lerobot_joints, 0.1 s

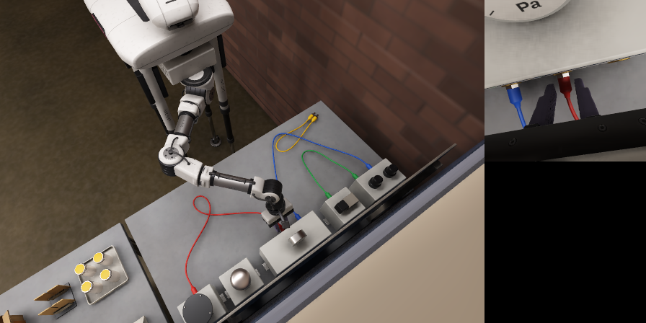R joints 50 98 -94 94 83 -71 47, 860 -25 65, 35 0 -94, 0 -100 0, 29. Torso joints 621. Base. Camera 1042 -269 1177, -40 22 -89, 55 83 -5
{"j1.pos": 49.6, "j2.pos": 98.1, "j3.pos": -94.3, "j4.pos": 94.1, "j5.pos": 82.8, "j6.pos": -70.6, "j7.pos": 47.1, "grip.pos": 26, "t1.pos": 621.1, "forward.pos": 0.0, "left.pos": 0.0, "turn_left.pos": 0.0}

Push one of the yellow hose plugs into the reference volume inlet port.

{"j1.pos": 51.2, "j2.pos": 101.3, "j3.pos": -91.9, "j4.pos": 97.4, "j5.pos": 86.0, "j6.pos": -72.2, "j7.pos": 47.2, "grip.pos": 26, "t1.pos": 620.9, "forward.pos": 0.1, "left.pos": 0.0, "turn_left.pos": 0.0}
